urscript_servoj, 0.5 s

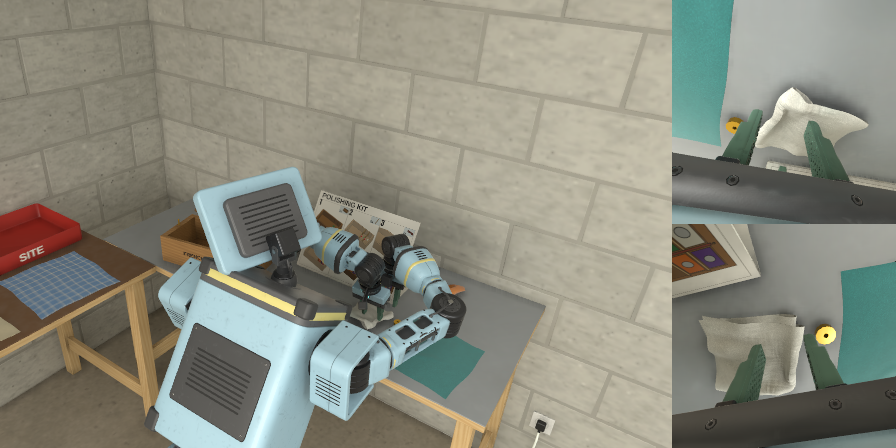R joints 124 26 -82 86 93 -101 -119, 555 -123 67, -5 0 -100, 0 -100 0, 43. L joints 141 -5 -99 89 94 -80 94, 464 -113 65, 25 0 -97, 0 100 0, 46. Torso joints 328. Base. Camera -798 -701 1137, 76 45 -48, 53 -84 6
servoj([2.1680, 0.4539, -1.4234, 1.5064, 1.6274, -1.7598, -2.0740]) # right
rq_move(156) # right
servoj([2.4660, -0.0950, -1.7346, 1.5552, 1.6476, -1.4048, 1.6369]) # left
rq_move(147) # left
set_torso([0.328])
set_base([0.000, 0.000, 0.0000])

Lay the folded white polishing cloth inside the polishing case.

servoj([2.1389, 0.4902, -1.4532, 1.5370, 1.6110, -1.7154, -2.0841]) # right
servoj([2.4282, -0.0881, -1.7672, 1.5751, 1.6023, -1.3696, 1.6640]) # left
rq_move(161) # left
set_torso([0.329])
